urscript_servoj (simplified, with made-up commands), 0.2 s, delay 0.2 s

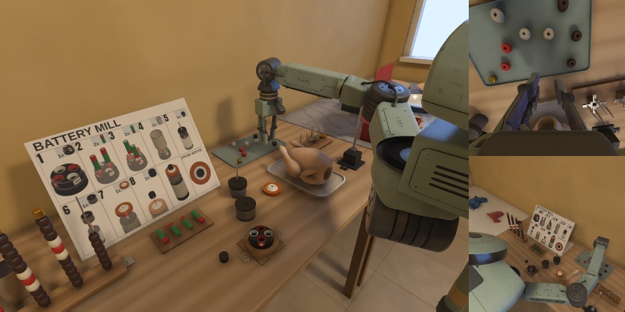R joints 65 100 -83 80 -81 98 -151, 757 -239 72, 0 1 -100, -22 -97 -1, 28. Torso joints 579. Base. Camera 153 421 510, 67 -55 -50, -65 -75 -5
servoj([1.1382, 1.7370, -1.4522, 1.4015, -1.4176, 1.7123, -2.6301])
rq_move(195)
set_torso([0.579])
set_base([0.000, 0.000, 0.0000])

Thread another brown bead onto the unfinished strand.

servoj([1.1083, 1.7104, -1.4965, 1.2194, -1.4678, 1.6891, -2.7693])
set_base([0.000, 0.000, -0.0002])
